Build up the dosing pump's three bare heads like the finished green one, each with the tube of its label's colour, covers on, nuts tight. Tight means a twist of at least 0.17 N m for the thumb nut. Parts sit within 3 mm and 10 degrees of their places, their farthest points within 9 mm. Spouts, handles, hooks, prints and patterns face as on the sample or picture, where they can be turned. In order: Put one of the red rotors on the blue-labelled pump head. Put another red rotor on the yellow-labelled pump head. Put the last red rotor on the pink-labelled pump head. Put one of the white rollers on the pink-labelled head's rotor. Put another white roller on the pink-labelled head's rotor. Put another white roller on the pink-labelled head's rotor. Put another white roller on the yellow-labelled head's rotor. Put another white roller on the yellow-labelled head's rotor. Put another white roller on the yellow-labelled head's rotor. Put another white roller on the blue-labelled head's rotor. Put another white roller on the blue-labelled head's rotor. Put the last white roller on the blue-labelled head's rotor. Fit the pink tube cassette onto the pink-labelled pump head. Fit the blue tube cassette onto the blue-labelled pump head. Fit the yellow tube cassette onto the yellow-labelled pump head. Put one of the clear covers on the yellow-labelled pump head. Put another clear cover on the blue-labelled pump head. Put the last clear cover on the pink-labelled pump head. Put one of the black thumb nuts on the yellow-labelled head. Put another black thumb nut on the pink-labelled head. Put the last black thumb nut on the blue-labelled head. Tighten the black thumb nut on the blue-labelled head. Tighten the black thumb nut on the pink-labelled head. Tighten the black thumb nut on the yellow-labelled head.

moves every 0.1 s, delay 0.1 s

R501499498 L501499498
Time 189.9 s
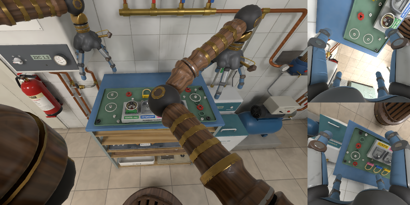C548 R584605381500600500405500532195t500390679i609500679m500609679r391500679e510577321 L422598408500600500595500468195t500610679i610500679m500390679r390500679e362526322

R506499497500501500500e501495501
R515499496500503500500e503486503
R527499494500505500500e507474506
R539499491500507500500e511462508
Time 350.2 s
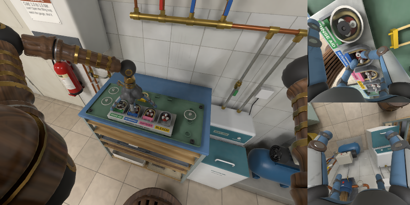C548 R706610289500600500475500597195t500390679i609500679m500609679r391500679e609552322 L470657379500600494492506600019t500522673i635500666m500483671r364500666e383540349

Lt500510504
Lt500505502
Lm500495502
L499505500498500500500t500504502m500495502
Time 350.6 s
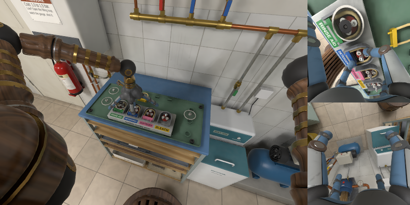C548 R706610289500600500475500597195t500390679i609500679m500609679r391500679e609552323 L470656379500600495492505600043t500532678i646500658m500469678r354500658e382539349

L499508500497500500500t500505502m500494502
L499511500497500500500t500506503
L498513500497500500500t500508503m499493503
L498514500m498492505
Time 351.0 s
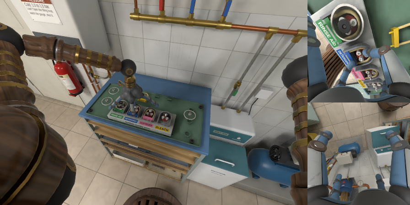C548 R706611289500600500475500597195t500390679i609500679m500609679r391500679e609552324 L470657379500600491493509599041t500530677i646500658m501469676r354500658e383541351

L498515501499500500500t500511504m498490506
Lt500512505
L498513501t500513505m498488507
L498506500503499500500t500515506
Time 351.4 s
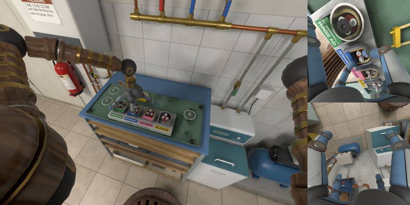C548 R706611289500600500475500597195t500390679i609500679m500609679r391500679e609552324 L470657380500599488493512599039t500529676i646500658m501470675r354500658e383542352

L498498499506500500500t500516506m497487508
L498498499506500500500t500516506m497485508
L498500499t500515505
Lm498489504
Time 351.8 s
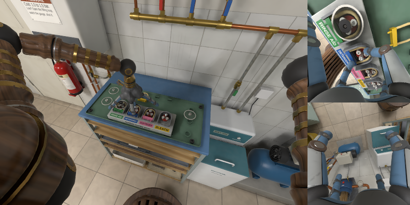C548 R706610289500600500475500597195t500390679i609500679m500609679r391500679e609552323 L470655379500600494493506600052t500536679i646500658m499464681r354500658e382539349

Lm499491503
L498502501t500501502m500503501
L499496502t500490500m501509499
L500488505t500486499m501512498
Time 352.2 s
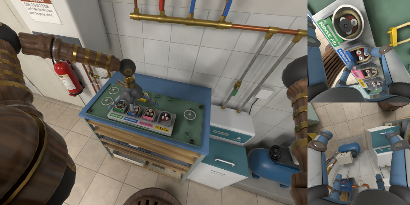C548 R706610289500600500475500597195t500390679i609500679m500609679r391500679e609552323 L470655379501600494493506600054t500536681i646500658m499463682r354500658e382538349

L504479515501504501500t500490498m501512497
L508475526501509502500m500506497
L514482538502513502500t500489494i498500502m500519491r503500503
L516493547503515502500t500497500i500500499m500503500r500500499
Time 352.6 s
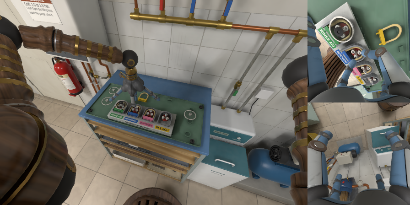C548 R706610289500600500475500597195t500390679i609500679m500609679r391500679e609552323 L473647387498600495502505600029t500524679i646500658m500476678r354500658e385535350

L516506548503516502500t500494497i499500501m500508496r502500501
L514516542503515501500t500489494i496500503m500515491r504500503
L510523529503513501500t500502502i504500496m500495503r497500497
L504526515503510501500i503500497r493500494
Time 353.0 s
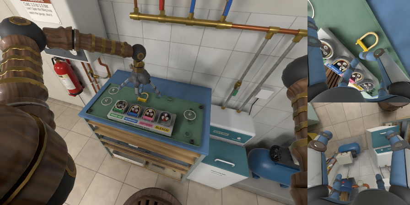C548 R706610289500600500475500597195t500390679i609500679m500609679r391500679e609552323 L479650407496600499524502597002t500513673i642500661m500491671r362500664e396540358

L501521505t500509505m500487507
L500514499502502500500r493500493
L499506499r497500497
L500502499r498500498
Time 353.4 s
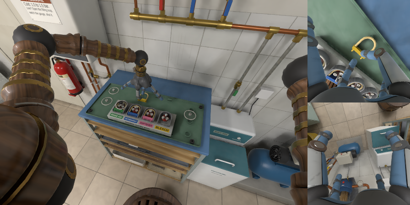C548 R706610288500600500475500597195t500390679i609500679m500609679r391500679e609552323 L480659410495600501532500595023t500522679i645500658m500479679r356500659e400546361

L500500499
Lr495500496
hold
Lr498500498
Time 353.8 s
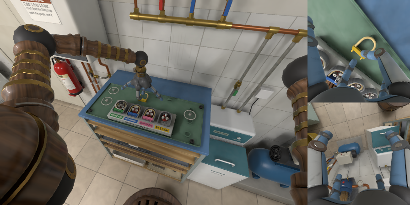C548 R706610288500600500475500597195t500390679i609500679m500609679r391500679e609552323 L480659410495600502531500595024t500522679i645500658m500478679r355500658e400546361

hold
hold
L500506499
L500512500
L500516500
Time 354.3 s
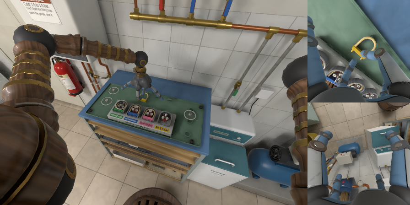C548 R706610288500600500475500597195t500390679i609500679m500609679r391500679e609552323 L480660410495600502531500595024t500522679i645500658m500478679r354500657e400547361

L499516499
L499513499500499500500
L499508499
L500504499
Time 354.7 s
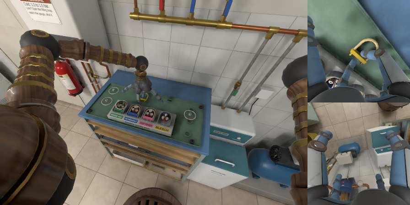C548 R706610288500600500475500597195t500390679i609500679m500609679r391500679e609552323 L480667410495600501531500595024t500522679i645500658m500478679r354500657e401551362

hold
hold
hold
Lt500495500m500505500
hold
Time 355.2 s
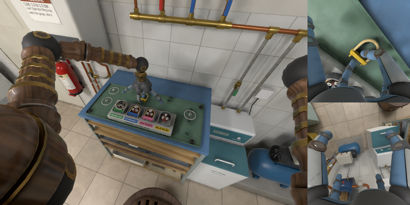C548 R706610288500600500475500597195t500390679i609500679m500609679r391500679e609552323 L480668410495600502531500595024t500522679i645500658m500478679r354500657e401552362

Lt500495500m500505500
Lt500495500m500505500
Lt500495500m500505500
Lt500497500m500506500
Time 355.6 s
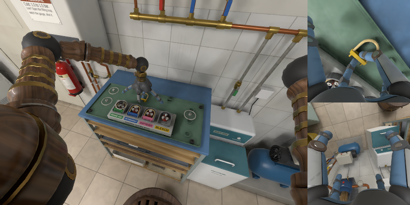C548 R706610288500600500475500597195t500390679i609500679m500609679r391500679e609552323 L480668410495600502531500595012t500515679i645500658m500484679r354500657e401552362

Lt500493496i498500502m500511494r503500502
Lt500486491i493500506m500521486r507500506
Lt500480486m500529478r508500506
Li492500506m500528480r508500506
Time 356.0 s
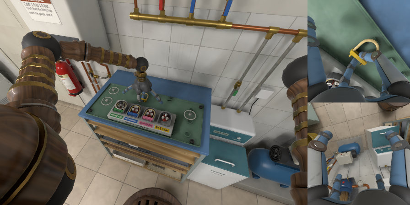C548 R706610288500600500475500597195t500390679i609500679m500609679r391500679e609552323 L480668410495600502531500595008t500514679i642500661m500486679r358500661e401552362

L499494498t500480488i492500506m500529481r508500506
L500486498i492500506r508500505
L502475496i492500505r508500505
L506464490i492500505m500529480r508500505
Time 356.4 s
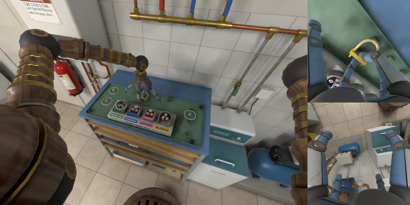C548 R706610288500600500475500597195t500390679i609500679m500609679r391500679e609552323 L481664409495600502531500595008t500513679i633500668m500486679r368500668e401550362

L512460481i492500505r508500505
L519465470i492500505r508500504
L524474462i493500504r508500504
L527483459r507500504
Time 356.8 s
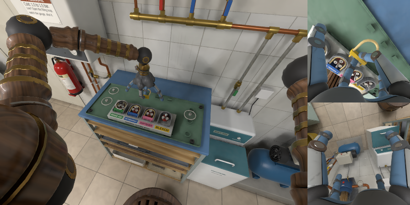C548 R706610288500600500475500597195t500390679i609500679m500609679r391500679e609552323 L488648398495600502531499595008t500513679i622500675m500486679r379500674e402537360

L529491457
L529496455
L529499455i498500501r502500501
L529500455
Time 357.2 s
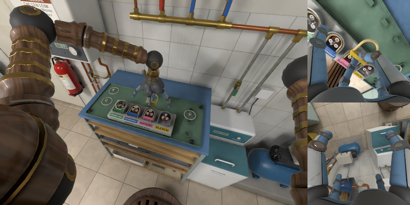C548 R706610289500600500475500597195t500390679i609500679m500609679r391500679e609552323 L499645381494600502531500595008t500513679i620500676m500486679r383500677e407534361

L528502456
L527504457
L524506462
L519508470499501499500
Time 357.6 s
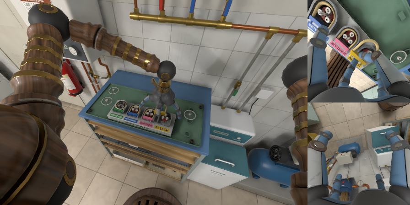C548 R706610289500600500475500597195t500390679i609500679m500609679r391500679e609552323 L512647362494600502531500595007t500513679i618500676m500486679r384500677e419533365

L511509480
L504509490
L501507496
hold
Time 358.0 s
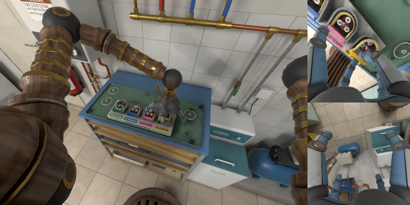C548 R706611289500600500475500597195t500390679i609500679m500609679r391500679e609552323 L516651355495600502531500595007t500513679i618500676m500486679r384500677e426536367

hold
hold
Li504500497r495500497
Lr494500496
Li504500497r493500496
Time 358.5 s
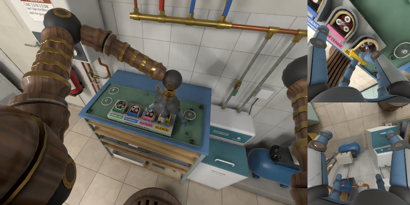C548 R706610289500600500475500597195t500390679i609500679m500609679r391500679e609552323 L516651355495600501531500595007t500513679i619500676m500486679r383500677e426537368

Li505500496r492500495
Li506500496r492500495
Li507500495r492500495
Li508500494r492500495
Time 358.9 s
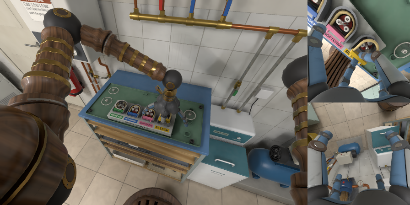C548 R706610289500600500475500597195t500390679i609500679m500609679r391500679e609552323 L516651355495600501531500595007t500513679i625500672m500486679r374500671e426537368

Li508500494r493500495
hold
hold
L497502498505501504500
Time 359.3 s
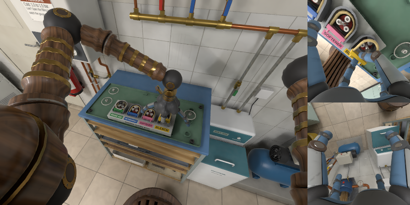C548 R706610289500600500475500597195t500390679i609500679m500609679r391500679e609552323 L516651355495600501531500595007t500513679i633500665m500486679r366500665e426537368

L497505497510503508500
L498505497510503505500
L499504497507501501500
L500502497504500499500
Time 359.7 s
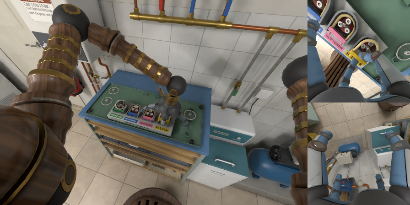C548 R706611289500600500475500597195t500390679i609500679m500609679r391500679e609552323 L515653355489599512534493594007t500513679i634500664m500486679r365500664e434534368

L502501498
L500502499498500495500
L497503500497500491500
L496506500498500493500
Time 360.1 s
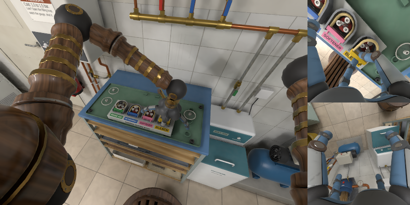C548 R706611289500600500475500597195t500390679i609500679m500609679r391500679e608552323 L516654355492599514534490593007t500513679i634500664m500486679r365500664e433535368

L497508500499500497500
L498510500
L498510499
L498509498
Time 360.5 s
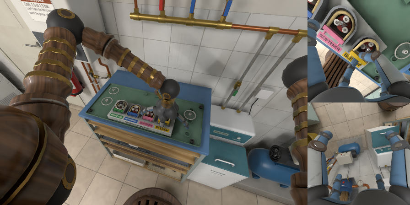C548 R706610289500600500475500597195t500390679i609500679m500609679r391500679e609552323 L516656355498599512533489594007t500513679i634500664m500486679r365500664e428538368

L497507497
L497507497
L498508497
L498507498
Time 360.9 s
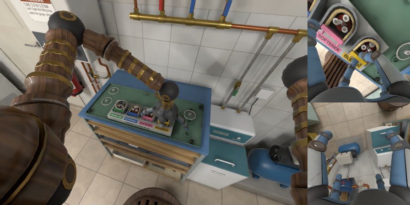C548 R706611289500600500475500597195t500390679i609500679m500609679r391500679e609552323 L515658354498599512533489594007t500513679i634500664m499486678r365500664e428539369

hold
Li506500496m500523486r495500496
Lt500485491
L498504498t500488494i503500498m500517490r497500498
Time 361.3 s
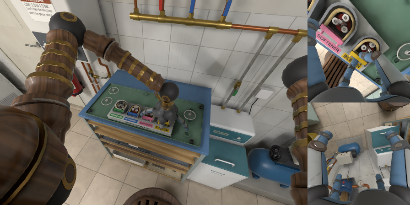C548 R706611289500600500475500597195t500390679i609500679m500609679r391500679e609552323 L516659355498599512533489594007t500513679i637500663m499486678r363500663e428539369

L498502499t500496498i497500502m500506497r502500501
L499500499t500500499i495500503m500499500r504500503
L499499499t500501500
L499497499t500502499m500499499
L501490499t500502499m500498499
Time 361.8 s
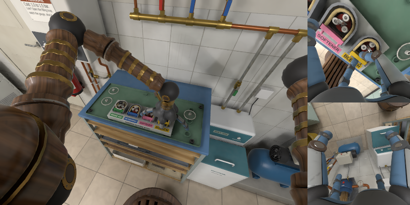C548 R706610289500600500475500597195t500390679i609500679m500609679r391500679e609552323 L516659354498599512533489594011t500515679i635500664m499485679r364500664e428539369

L504484499t500506500i503500499m500494500r498500499
L507483500499503500500t500511500i506500497m500488500r496500498
L509485502497508500500t500515500i504500499m500484500
L505491510493515501500t500513500i506500496m500487501r496500498
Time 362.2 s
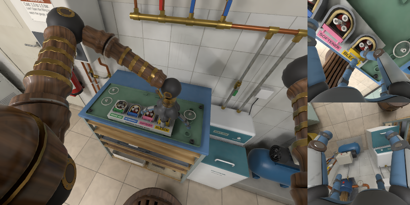C548 R706610289500600500475500597195t500390679i609500679m500609679r391500679e609552323 L518653354498599512535490593023t500522679i638500663m499479678r362500663e428536368

L501497518489522502500i505500496r496500497
L499500519490521502500t500503500r495500497
L499500514493516501500i503500498r496500497
L499501507496509500500
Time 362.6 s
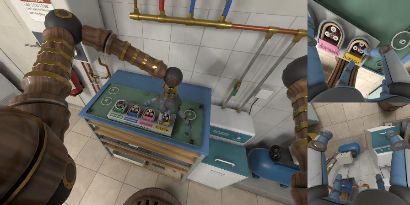C548 R706610289500600500475500597195t500390679i609500679m500609679r391500679e609552323 L519651360497600499559502581048t500534679i644500658m499467679r357500660e426538368

L499503501
L499506499
L499507499
L499508500
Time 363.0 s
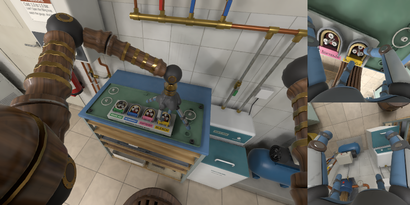C548 R706610288500600500475500597195t500390679i609500679m500609679r391500679e609552323 L519653362497600496565505575048t500534679i646500657m499467679r354500658e426541368

L499509499
L498511499499500502500
L497514498497500503500t500503503
L497517498496499503500
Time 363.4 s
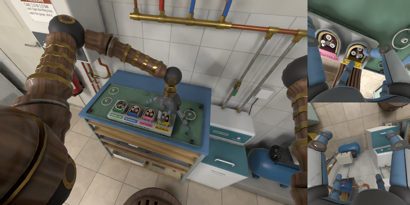C548 R706611289500600500475500597195t500390679i609500679m500609679r391500679e609552323 L520655363497600497565504576045t500531676i646500658m499467679r354500658e427542369

L496519497495499504500t500506505m501499500
L494519496t500508505m501498500
L493517494496500503500t500511507m501497501
L493510494498500501500t500512506
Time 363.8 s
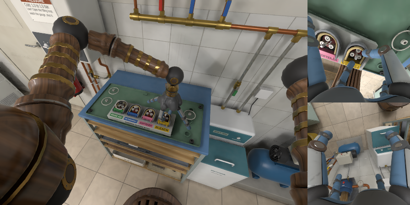C548 R706611289500600500475500597195t500390679i609500679m500609679r391500679e609552324 L521656364495600496565506576040t500528676i646500658m500468678r354500658e428543370

L495500495500500499500t500514507m500491504
L496500496t500514506m500490504
Lt500513505m499489504
Lm499489504
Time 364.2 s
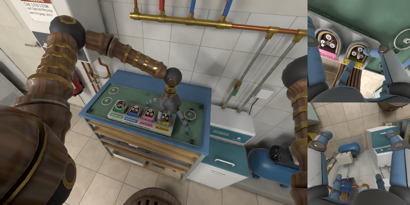C548 R706610289500600500475500597195t500390679i609500679m500609679r391500679e609552323 L519656362497600496565505576043t500533679i646500658m501470677r354500658e427542369

L499503500500500500500m499490504
Lt500510503
hold
L499504500
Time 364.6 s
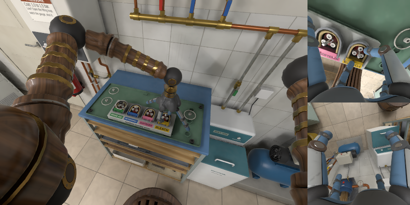C548 R706610289500600500475500597195t500390679i609500679m500609679r391500679e609552323 L519655362496600496565505576049t500535680i646500658m500466678r354500658e427542369

L499508500499500501500
L500511500497500502500t500509502m499493503
L499514500497500502500m499494503
L499517499497500502500m499496503
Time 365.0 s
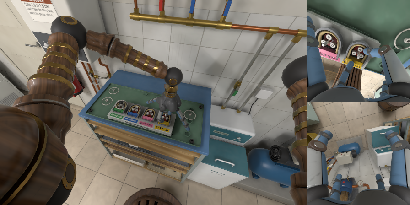C548 R706610289500600500475500597195t500390679i609500679m500609679r391500679e609552324 L520656363495600495565507575050t500533678i646500658m500463679r354500658e428543370

L498518499497500503500t500513505
L498519498t500504502i499500501m499505499r501500500
L497519498t500498500i496500504m499512495r505500504
L497518498t500494498i493500506m499519492r508500506
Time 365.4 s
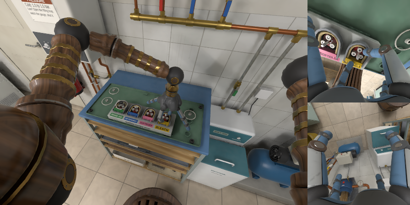C548 R706611289500600500475500597195t500390679i609500679m500609679r391500679e609552324 L520656364493600493565510575049t500531676i646500658m501462680r355500658e429544371

L496509497501500499500t500490497i491500507m500525490r508500506
L499497499504500496500t500488494i491500507m500524490r508500506
L498493498504500497500t500491496i494500505m500515494r508500505
Lt500515507i512500490m500480510r490500493
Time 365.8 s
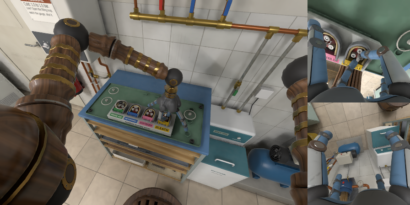C548 R706611289500600500475500597195t500390679i609500679m500609679r391500679e609552323 L519658362495600494565508575014t500520672i633500668m500486669r364500665e428544369

Li513500489
L499499499t500517507i511500491r490500492
Lt500505502i506500495m500491503
Lt500504501m500493502r497500498
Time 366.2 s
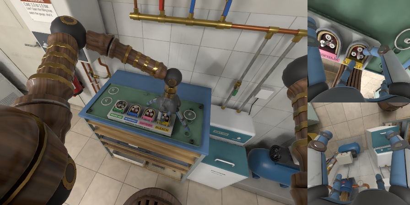C548 R706610289500600500475500597195t500390679i609500679m500609679r391500679e609552323 L519656362496600496565506576041t500532678i643500660m500471677r356500659e427542369

Lt500503500m500494502r495500496
Lm500493503r496500497
L500498499t500495501m500501502
L501493500t500492502m500508501
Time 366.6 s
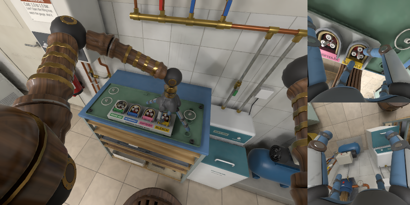C548 R706610289500600500475500597195t500390679i609500679m500609679r391500679e609552323 L519656362496600496565506576045t500532677i646500658m500468678r353500657e427542369

L507487502t500490501m500511500
L519483506t500493496i499500501m500515493r502500502
L531485510501500499500t500499500i500500499m500502500r500499500
L541490514t500496498i499500500m500506497r501500501
